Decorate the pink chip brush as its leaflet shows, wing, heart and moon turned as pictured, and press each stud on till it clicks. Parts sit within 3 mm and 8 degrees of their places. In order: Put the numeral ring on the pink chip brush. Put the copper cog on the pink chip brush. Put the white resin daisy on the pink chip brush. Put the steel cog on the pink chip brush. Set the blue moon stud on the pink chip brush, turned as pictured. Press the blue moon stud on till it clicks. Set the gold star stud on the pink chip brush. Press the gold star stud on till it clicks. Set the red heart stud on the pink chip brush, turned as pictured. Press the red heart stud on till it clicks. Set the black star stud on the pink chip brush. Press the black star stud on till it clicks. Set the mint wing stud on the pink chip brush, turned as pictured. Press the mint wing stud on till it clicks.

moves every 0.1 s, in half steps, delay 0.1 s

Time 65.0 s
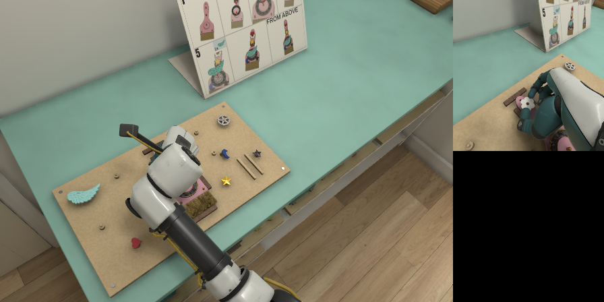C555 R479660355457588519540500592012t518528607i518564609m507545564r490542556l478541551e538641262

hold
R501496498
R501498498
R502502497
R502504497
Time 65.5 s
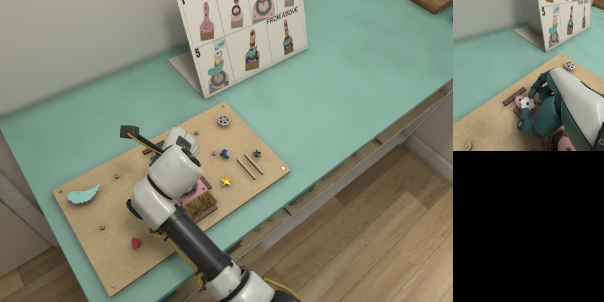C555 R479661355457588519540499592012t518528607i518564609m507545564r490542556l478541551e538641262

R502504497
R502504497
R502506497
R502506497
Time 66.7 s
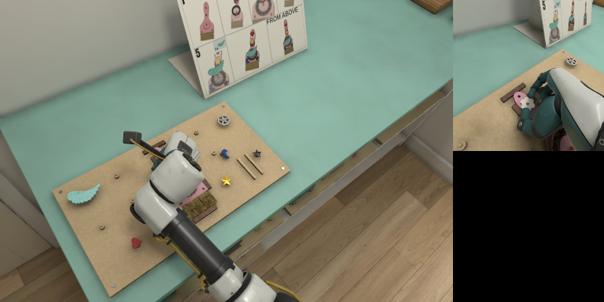C555 R480665355458588519540499592012t518528607i518564609m507546563r490543556l478542551e540643261

hold
Rt500505497i501492496
Rt500502499i500497499
Rt500499500i500501500
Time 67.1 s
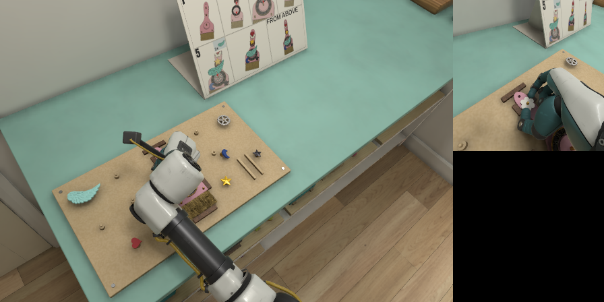C555 R480665355458588519540499592012t518528607i518564609m507546563r490543556l478542551e539643261

Rt500496501i500503500
Rt499494500i500506500
Rt499497499i499506499m500499505r500499502l501498502
Rm500498507r500498506l501497503
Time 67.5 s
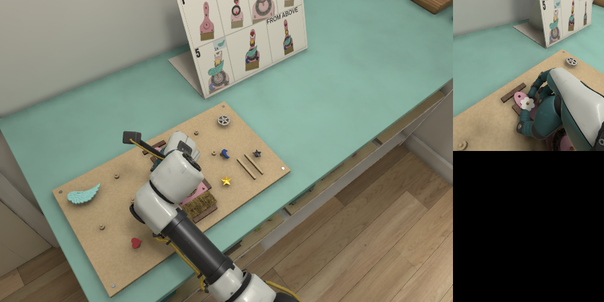C555 R480665355458588519540499592019t517523607i518569609m507545564r490543556l478541551e539643261

Rt500501499i499501499m500498507r500499504l500499504
Rt500501500m500500506r500499503l500499503
Rm500500505r500500502
Rl501500502
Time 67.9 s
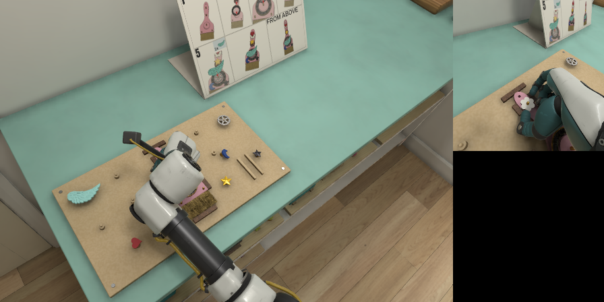C555 R480665355458588519540499592018t517524607i517570608m507544572r490541561l478539556e539643261

Rr500500502l501500502
Rr500500502
Rr500500502l500500502
R501488498t499495500i499504500r500500502
R501472498l500500502
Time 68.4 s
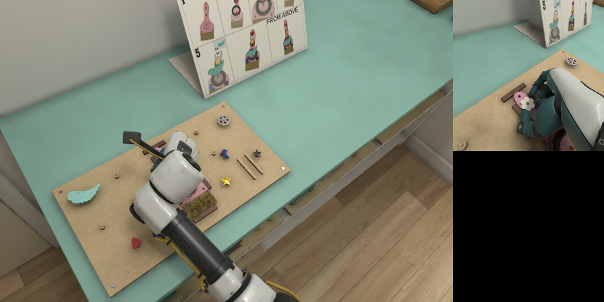C555 R480665355458588519540499592018t517524607i517570608m507544574r490541564l478539558e539643261

R512456507
R529446521r500499501
R548448540
R563462554
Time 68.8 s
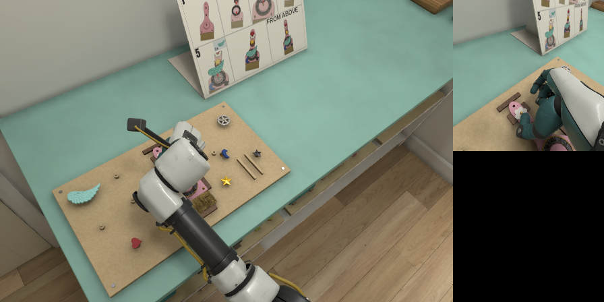C555 R485655359457588520540499592025t516519607i516574608m507544574r490540566l478539560e542641266

R574478563
R578488564
R576494563
R576500563498500499500
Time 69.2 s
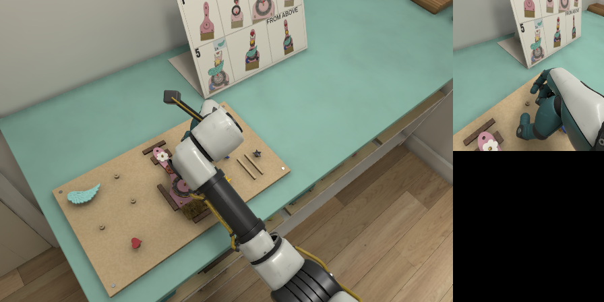C555 R498653371457588519540499592025t516519607i516574608m507544574r490540566l478539560e550639273

R575506562
R569514556
R553524543
R530528524
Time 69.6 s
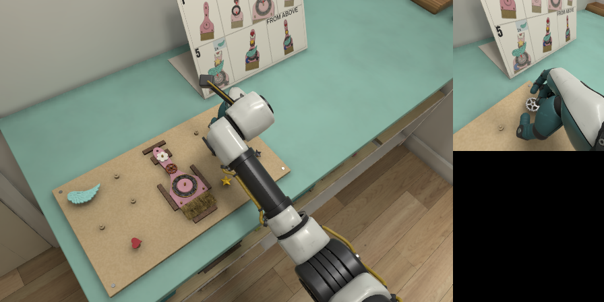C555 R514657384458589518540500592025t516519607i516574608m507544574r490540566l478539560e561635283

R512524507
hold
hold
hold
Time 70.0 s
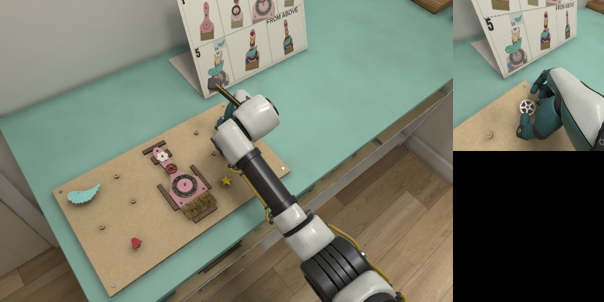C555 R515660385458589518540500592025t516519607i516574608m507544574r490540566l478539560e562635283

hold
R501506498
R503516499500502500500
R502522497
R502518497
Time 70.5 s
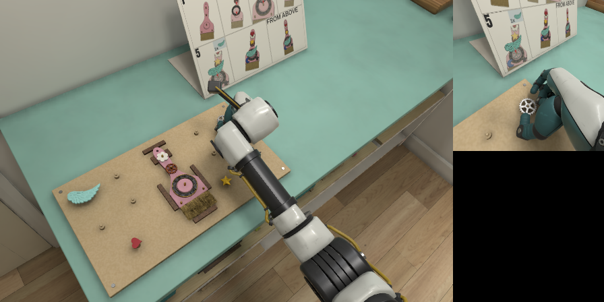C555 R516663386458589519541500591025t516519607i516574608m507544574r490540566l478539560e562635282

R500510496502500501500
hold
R501496498
Rt501506500i501494500
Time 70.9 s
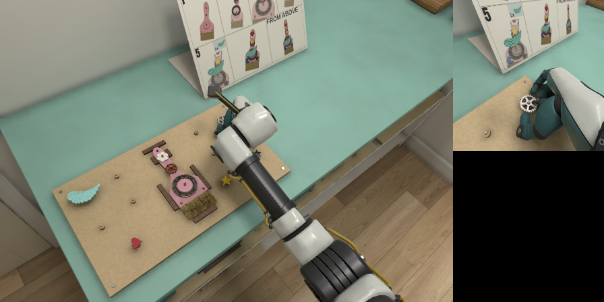C555 R516665386457588519541500591025t516519607i516574608m507544574r490540566l478539560e562636281

Rt502512500i502488500
Rt501511500i501488500
Rt501508500i501494500
Rt499498498i500498498
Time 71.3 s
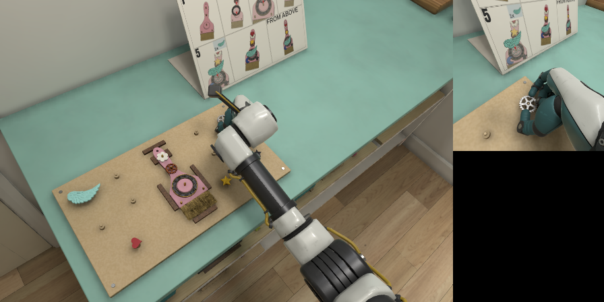C555 R516665386457588519541500591015t517525608i517567610m507544574r490540566l478539560e562636282

Rt500501497i501495496m500500498r500501498l501501498
Rt500504496i501492495m500500497r500500497
Rt500506497i501493497m500500497l501501497
Rt500508497i501491497m500500497r500500497
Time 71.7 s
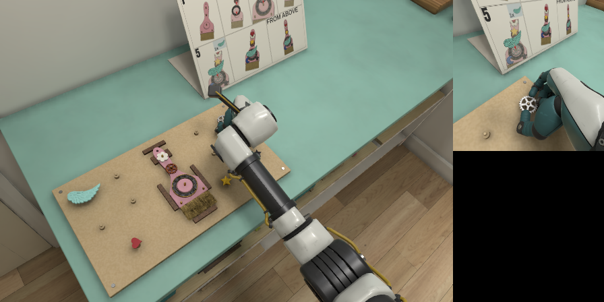C555 R516665386458589519541500591015t517525607i517566608m507544571r490540564l479540558e562636282

Rt500506497i502492497m500500497r500500497l501500498
Rt500503498i501494498m500500497l500500498
Rm500500497r500500497l500500498
Rm500500497l500500498
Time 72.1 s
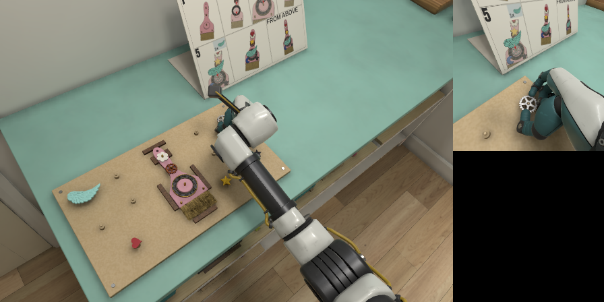C555 R516665386458588519541500591015t518525607i517567608m507544568r490540561l479540555e562636282

Rr500501498l500501498
R500486496t499502499m500501498
R499470494
R492452479500496500500
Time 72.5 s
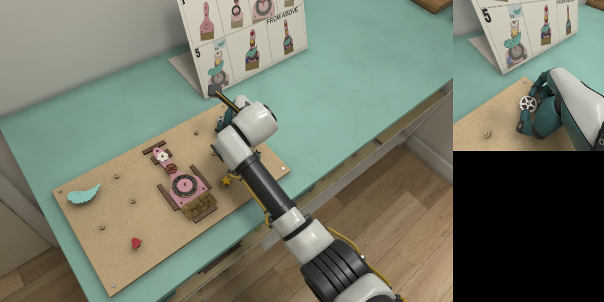C555 R516663385458589519541500591016t518525607i517567608m507544565r490541559l478541553e562636282

R480444454500490500500
R469450426500486500500
R461466409500482500500t499503498r500501499
R458480402498480499500t499504497i501493497m500500499l500500499
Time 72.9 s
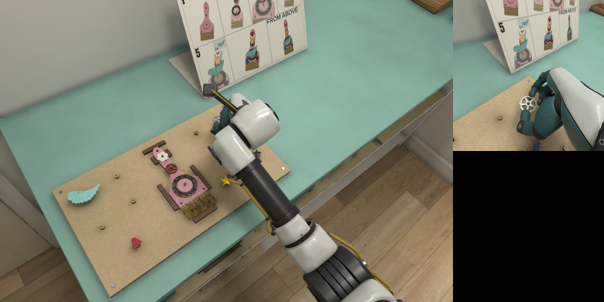C555 R510654373456588516533499594016t517525607i517567608m507545565r490541558l478541553e564641277

R455490398498478499500t499505497i501492497r500501498l500501498
R454494397500478500500t500506497m500500498
R454500397499478502500t500507497i502490496r500501498
R455506398497480501500
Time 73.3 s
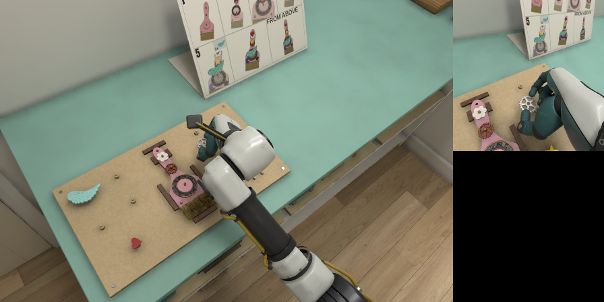C555 R501654352454589509519500598016t517525607i517567609m507545563r490542556l478542551e563649267

R458510405498480499500
R467516422500484500500
R478524448500488500500
R489522472t500504498i501492497
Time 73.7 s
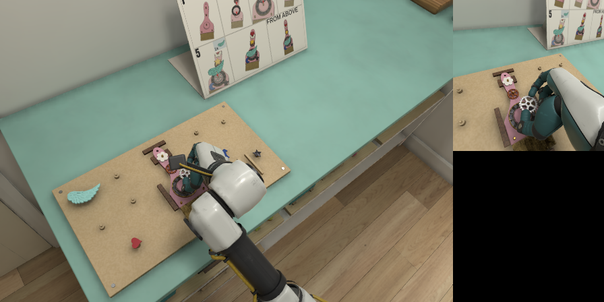C555 R494658337454589504508500600016t517525607i518567609m507545563r490543556l478542551e560654255

R496510491t500502498i501494498
Rm500500501r500500501l501500501
Rm500500502l501499501
Rr500500502
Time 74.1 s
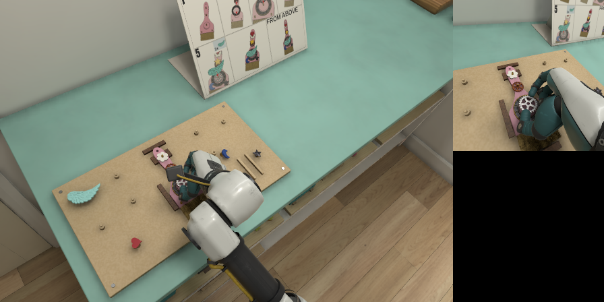C555 R494659336454589503507500600016t517525607i518567609m507545564r490543557l479541552e560654254

hold
R499500497
R502502497
R502504497
R501504498
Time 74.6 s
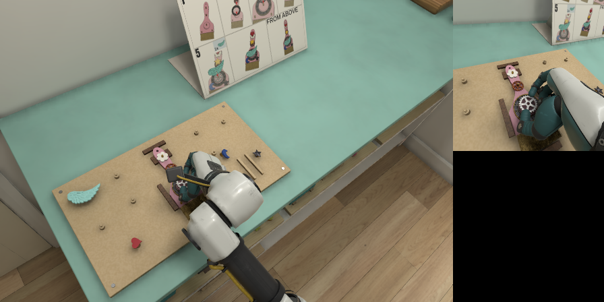C555 R494660336454589503507500600016t517525607i518567609m507545565r490543558l479541552e560655254

R501504498
R501506498
R499504497
R499504497
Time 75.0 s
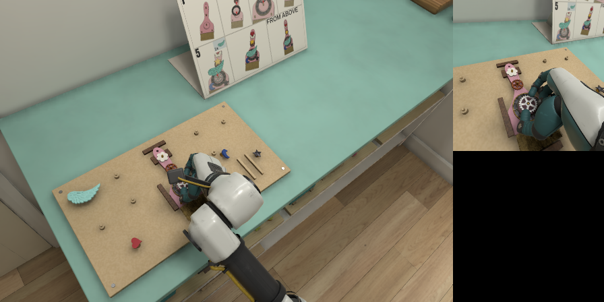C555 R494662336454589503507500600016t517525607i518567609m507545565r490543558l479541552e561655253

R499504497
R502504497
R499502497
R499498497
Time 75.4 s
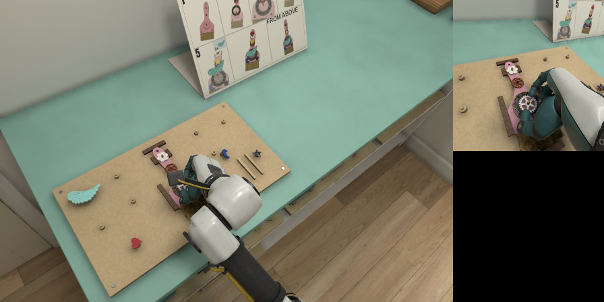C555 R494663336454589503507500600016t517525607i518567609m507545565r490543558l479541552e561655253

hold
hold
Rt500501500i500497499
Rt500499500i500499500
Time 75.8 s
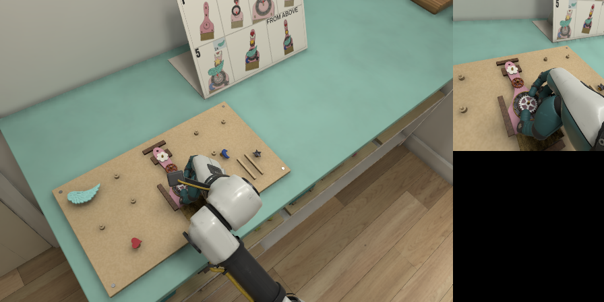C555 R494663336454589503507500600016t517525607i518567609m507545565r490543558l479541552e561655253

Rt500498500i500502500
Rt500495500i500505500
Rt500496500i500506500
Rt499498500i499505500m500499504r500499503l500499502
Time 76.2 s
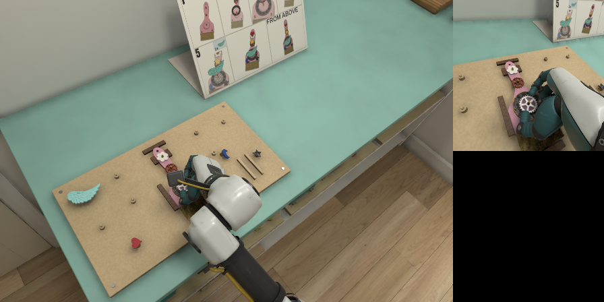C555 R494663336454589503507500600022t517521607i518571609m507545565r490543558l479541552e561655253

Ri499502499m500500506r500498504l500499504
Rm500499507r500499503l500499503
Rm500500505r500500502l501498503
Rm500500503r500500502l501499503
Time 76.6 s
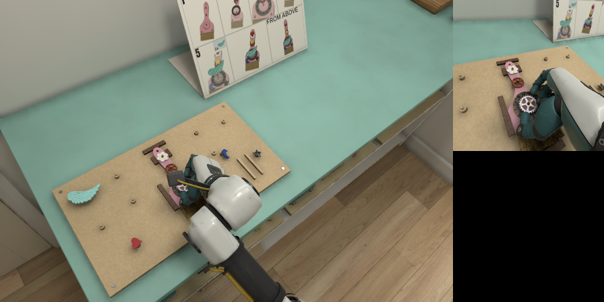C555 R494663336454589503507500600022t516521607i517573608m507544572r490541562l479539556e561655253

Rm500500502
Rr499500502
Rr499500502l500500501
R501494498t500501499i500499499r500499503l500500502
R503478499i500499500r500500501
R507462504501496498500i500499500r500499501
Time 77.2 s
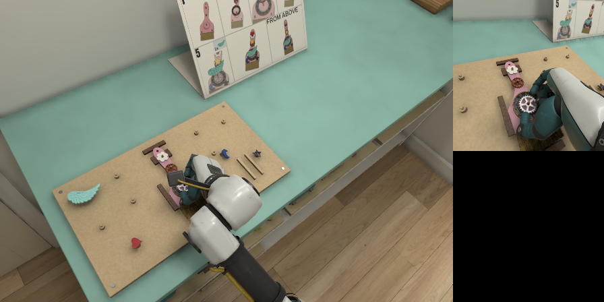C555 R494662336454589503507500600021t516521606i517572607m507544574r490541566l479539560e561655253

R526452526502488494500t500501500
R546456551502478489500
R565468570502470485500
R571484578502466482500
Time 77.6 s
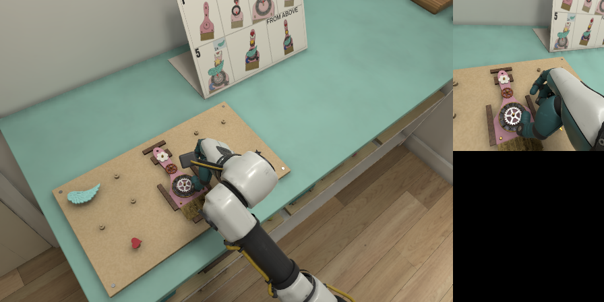C555 R500655343459591499496499600021t516522606i517572608m507544574r490540566l479539560e566652262

R571500575503466481500
R563510566503468483500
R543522544503478488500
R523528524502490494500
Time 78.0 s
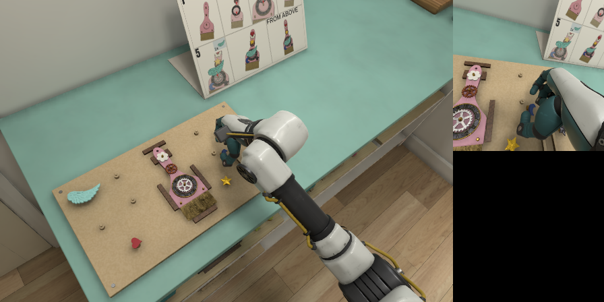C555 R515658359472596492472500596020t516522606i517572608m507544574r490540566l479539560e582641279

R507520507501496498500
hold
hold
hold
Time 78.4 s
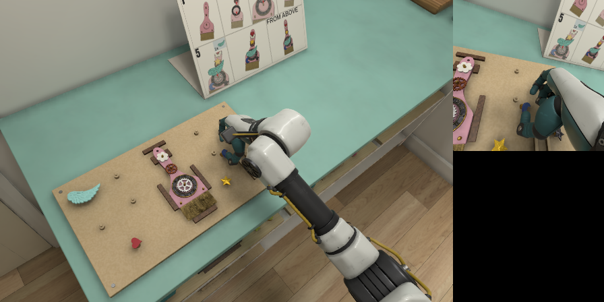C555 R516661360473596492470500595020t516522606i517572608m507544574r490540566l479539560e583641279

R507498497t501504500i501495500
R510500499
R510504499500498500500t501504500i501495500
R507508500i500495500
R504510498t500502500i500495500
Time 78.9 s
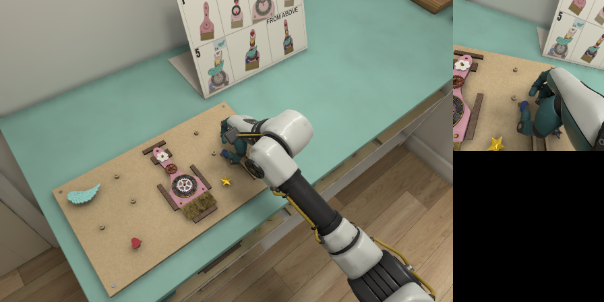C555 R518661360473596492470500595014t517526606i518567608m507544574r490540566l479539560e585641279

R501510498t499497500i500495500
R498506496i501495500
R494502494501500498500i501495500
R492498495i501495500
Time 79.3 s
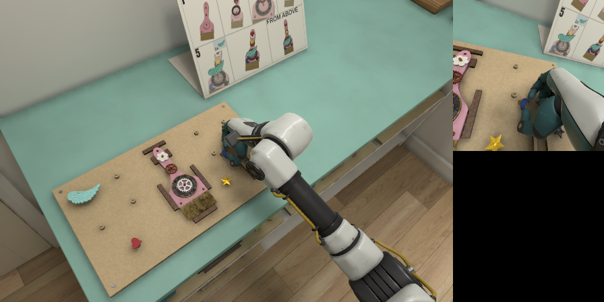C555 R518664360473596492469500595013t517524606i518560608m507544574r490540566l479539560e585642278

R490496494i500495500
R490496494i500495500
R492496495i500495500
R493494496t500501500i500499499
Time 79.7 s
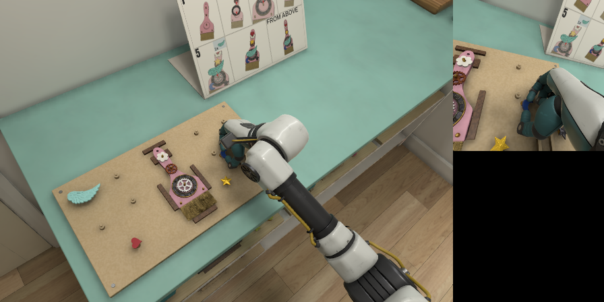C555 R516664359474596492469500595010t516524606i519554608m507544574r490540566l479539560e583642278

R495492497t501505499i501498498m500500499r500500498l500501498
R498490496t501505500i500498500m499500500r500501500l500501500
R499488497t501505500r500500501
Rt501504501r500500501l500500501
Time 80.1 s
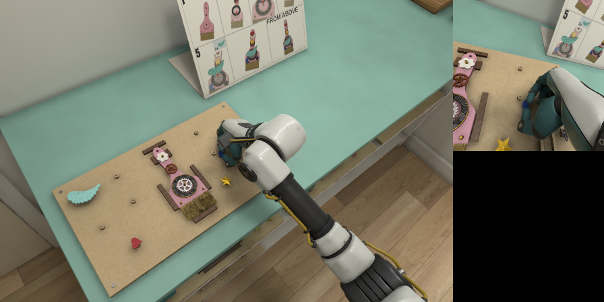C555 R515664359474596492469500595005t517528606i519552607m507544573r490540565l479539559e582642278

Rt500505500m500500501
Rt500505500
Rt500505500
Rt500505500
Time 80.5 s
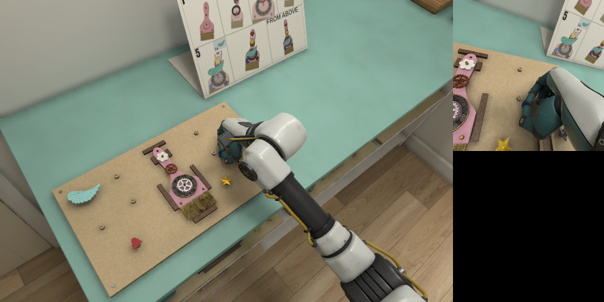C555 R515663359474596492469500595000t518534606i519551608m506543574r490540566l478539560e582642278

R499494497499502502500t499492500i498516500
R500490496500504504500t499488500i498520499
R502486497499506509500t499487501
R504488498496510514500i499508500
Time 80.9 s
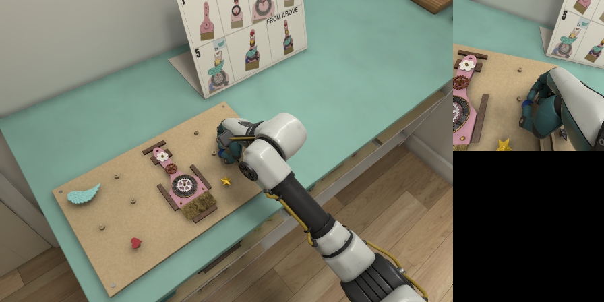C555 R515662359473596492471500596009t517530607i518563608m506543574r490540566l478539560e582642278

R506490499495514516500t500497499
R504490498495516518500t500499499
R504492498497514517500
R501492498499510513500
